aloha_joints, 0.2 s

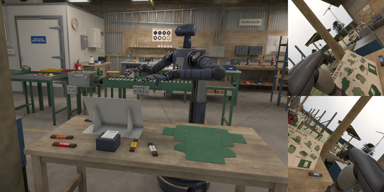R joints 18 59 -30 133 18 -40 45, 516 -171 330, 56 26 -79, 71 34 62, 96, tips 15 -12 123, 21 106 124, 4 106 125, -13 107 122, -28 104 102. L joints 49 74 -69 137 -5 -52 84, 517 225 330, 61 -10 -79, -78 13 -61, 96, tips 15 12 123, 21 -106 124, 4 -106 125, -13 -107 122, -28 -104 102. Torso joints 819. Base. Camera 1145 1609 611, -38 -90 -23, -92 39 2
[0.854, 1.287, -1.201, 2.389, -0.094, -0.915, 1.466, 1.00, 0.015, 0.012, 0.123, 0.021, -0.106, 0.124, 0.004, -0.106, 0.125, -0.013, -0.107, 0.122, -0.028, -0.104, 0.102, 0.315, 1.023, -0.518, 2.325, 0.315, -0.692, 0.777, 1.00, 0.015, -0.012, 0.123, 0.021, 0.106, 0.124, 0.004, 0.106, 0.125, -0.013, 0.107, 0.122, -0.028, 0.104, 0.102, 0.819, 0.000, 0.000, 0.000]

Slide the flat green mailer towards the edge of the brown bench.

[0.853, 1.286, -1.200, 2.390, -0.096, -0.918, 1.467, 1.00, 0.015, 0.012, 0.123, 0.021, -0.106, 0.124, 0.004, -0.106, 0.125, -0.013, -0.107, 0.122, -0.028, -0.104, 0.102, 0.320, 1.018, -0.522, 2.323, 0.315, -0.696, 0.774, 1.00, 0.015, -0.012, 0.123, 0.021, 0.106, 0.124, 0.004, 0.106, 0.125, -0.013, 0.107, 0.122, -0.028, 0.104, 0.102, 0.819, 0.000, 0.000, 0.080]
